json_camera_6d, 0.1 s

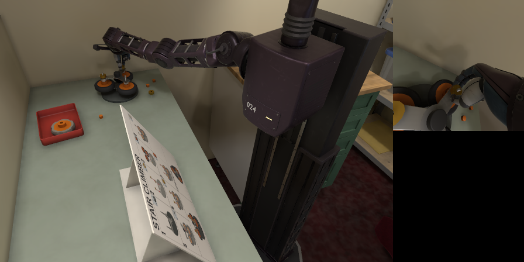R -345 -297 1319, -2 76 65, -1 -65 76, 18, tips 12 24 104, 20 54 105, 5 56 105, -8 33 50, -18 33 45. Base. Camera 746, 2 -76 -65
{"arm": {"position": [-0.345, -0.297, 1.319], "rotation": [-1.000, -0.012, -0.021, -0.008, -0.650, 0.760], "gripper": 0.018, "thumb": [0.012, 0.024, 0.104], "index": [0.020, 0.054, 0.105], "middle": [0.005, 0.056, 0.105], "ring": [-0.008, 0.033, 0.050], "little": [-0.018, 0.033, 0.045]}, "base": [0.000, 0.000, 0.000]}

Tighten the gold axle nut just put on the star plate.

{"arm": {"position": [-0.345, -0.296, 1.319], "rotation": [-0.998, -0.057, 0.033, 0.062, -0.647, 0.760], "gripper": 0.017, "thumb": [0.012, 0.023, 0.104], "index": [0.020, 0.056, 0.105], "middle": [0.005, 0.057, 0.105], "ring": [-0.008, 0.033, 0.051], "little": [-0.017, 0.033, 0.045]}, "base": [0.000, 0.000, 0.000]}
